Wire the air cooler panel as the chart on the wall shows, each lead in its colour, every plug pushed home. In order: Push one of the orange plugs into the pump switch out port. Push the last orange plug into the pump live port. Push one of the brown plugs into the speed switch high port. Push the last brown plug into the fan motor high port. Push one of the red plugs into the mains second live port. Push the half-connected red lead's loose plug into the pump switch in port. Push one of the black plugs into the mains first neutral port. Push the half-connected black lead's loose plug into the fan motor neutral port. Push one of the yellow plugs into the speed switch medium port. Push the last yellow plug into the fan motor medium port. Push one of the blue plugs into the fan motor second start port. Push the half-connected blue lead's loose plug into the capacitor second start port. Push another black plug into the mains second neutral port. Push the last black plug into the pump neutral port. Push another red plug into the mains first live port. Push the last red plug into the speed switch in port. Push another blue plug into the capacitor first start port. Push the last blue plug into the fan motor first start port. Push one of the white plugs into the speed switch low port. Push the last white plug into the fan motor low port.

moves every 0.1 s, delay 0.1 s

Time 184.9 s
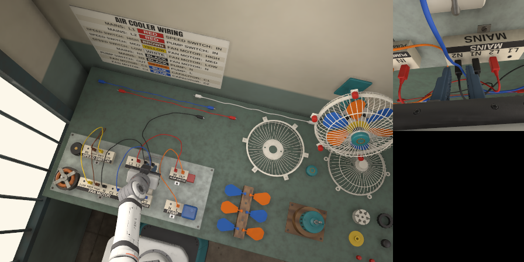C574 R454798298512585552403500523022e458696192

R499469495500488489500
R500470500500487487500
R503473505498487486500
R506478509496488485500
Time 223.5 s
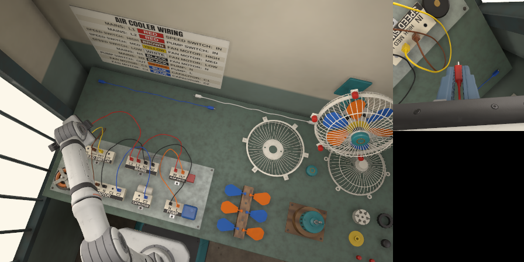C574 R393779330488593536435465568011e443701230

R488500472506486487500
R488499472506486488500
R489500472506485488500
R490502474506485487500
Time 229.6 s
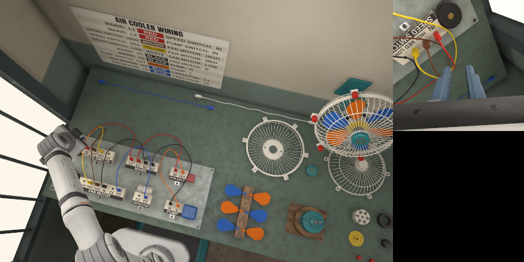C574 R388779324495592538426471561022e441701229

R507500533494514514500
R508500534494513514500
R508500534495513514500
R508500534495513515500
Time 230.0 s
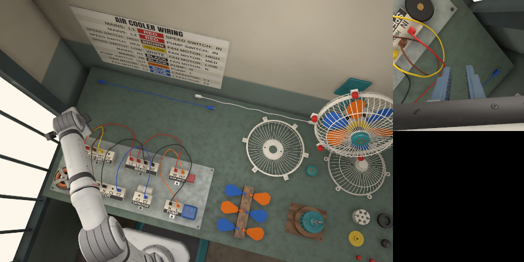C574 R391779339483594531448465578022e441704239

R508500534495512515500
R508500535495512516500
R508500535495511516500
R508500536495511517500
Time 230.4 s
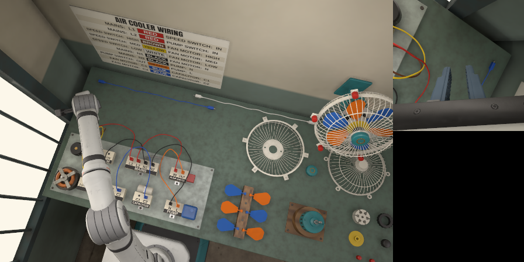C574 R394779353469591527471463588022e442709250

R508500536496511517500
R508500537497510517500
R508503537496509517500
R509508536495509518500
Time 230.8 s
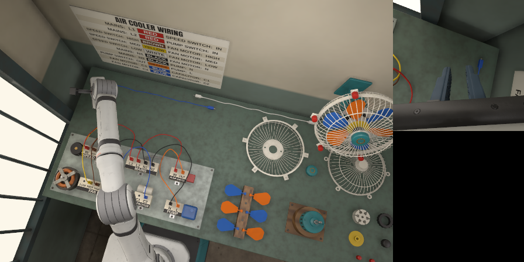C574 R397779367452584527493465594022e445716262

R508516533494509518500
R506522527493508517500
R505528523492508517500
R504531520492508517500
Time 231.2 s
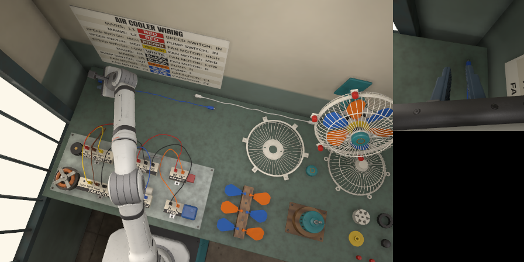C574 R400785381437573527512475596022e449726274

R502533518491507517500
R499533516491506516500
R497532514492505514500
R496527511495504510500
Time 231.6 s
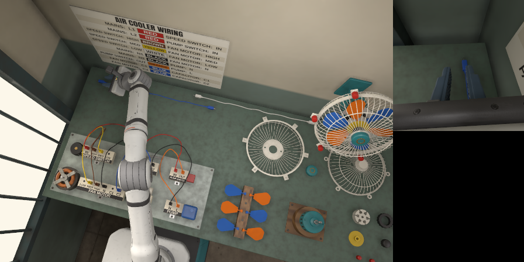C574 R400798389424560525526492596022e452738285

R497520508498503506500
hold
hold
R500498499500500500500
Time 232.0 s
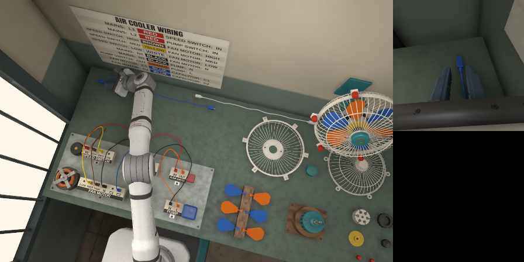C574 R399806392419553526530500595022e453745289

hold
R495502502
R487504505500499500500
R481508507
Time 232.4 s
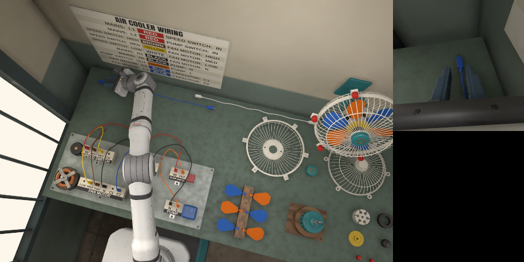C574 R399806392419553526530500595022e452746289

R481509507
R485509506
R489509504
R494509502
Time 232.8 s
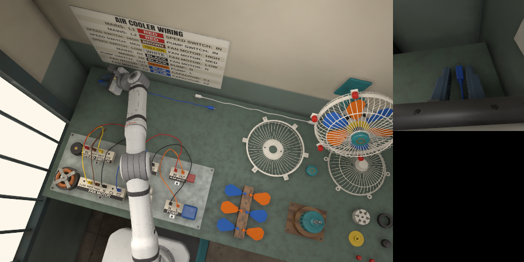C574 R391810395419553525529500596022e449751292

R498508500
R500506500
R500503500
R500501500
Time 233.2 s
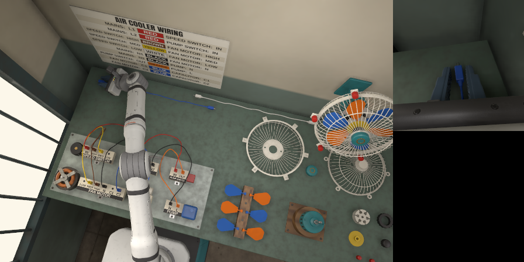C574 R390813396419553525529500596022e448753293

R500501500500500500478
hold
hold
hold
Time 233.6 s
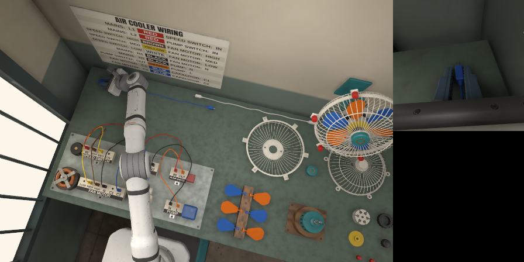C574 R390813395419553525529500596012e448753293

hold
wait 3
R500488499501499499500
R500474498502499498500
R500463494506497494500
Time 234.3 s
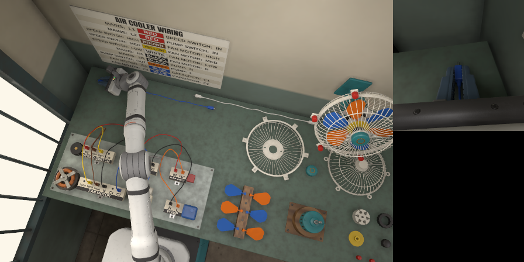C574 R390810395419553525529499596011e448753293

R502465489509495490500
R508471481510494486500
R515475472508494484500
R519479466507493484500
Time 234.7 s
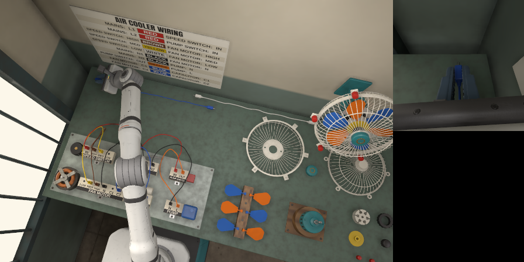C574 R392798390426561527521484596011e448741286

R520483465507493484500
R521486465507492484500
R520485465506492484500
R521485466506492484500
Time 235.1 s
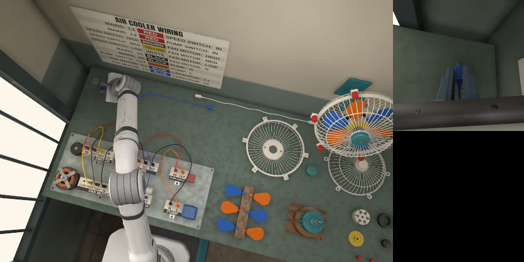C574 R401791376438574527506470595011e449725273

R520485466507492485500
R520485466507492485500
R520485466507491485500
R520486467507491485500
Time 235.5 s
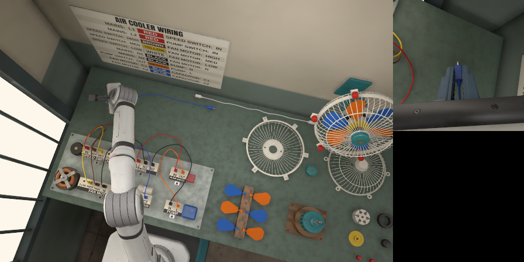C574 R409784362451582529488461591011e450713258

R519486467507491485500
R518486468507491486500
R517487471507491487500
R512492481504494492500
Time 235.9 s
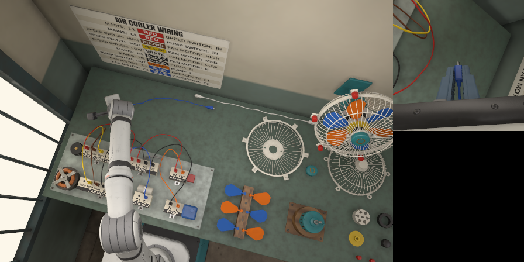C574 R417779349464587533469456584011e452705243

hold
hold
hold
hold
